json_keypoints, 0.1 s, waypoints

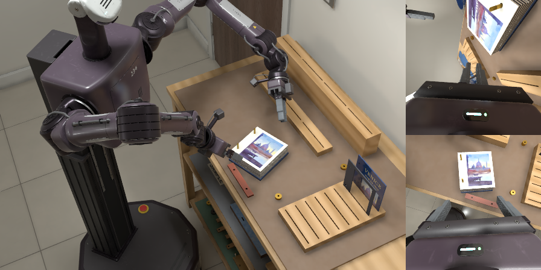R 384 102 153, 25 50 -83, 94 -32 9, 110. L 502 313 141, 41 -79 -45, 19 56 -81, 12. Base. Camera 874 -925 1498, -32 59 -74, 90 42 -6
{"right": {"points": [353.8, 41.7, 252.3, 322.5, 122.7, 147.1, 445.3, 81.8, 159.3]}, "left": {"points": [453.1, 408.1, 195.6, 505.5, 322.1, 128.4, 499.4, 304.0, 154.5]}, "base": [0.0, 0.0, 0.000]}

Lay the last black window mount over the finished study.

{"right": {"points": [354.9, 41.8, 252.7, 322.8, 123.0, 147.8, 445.4, 81.2, 158.4]}, "left": {"points": [510.9, 373.8, 229.7, 566.1, 297.0, 154.1, 555.6, 275.2, 175.5]}, "base": [-0.4, 0.4, 0.000]}
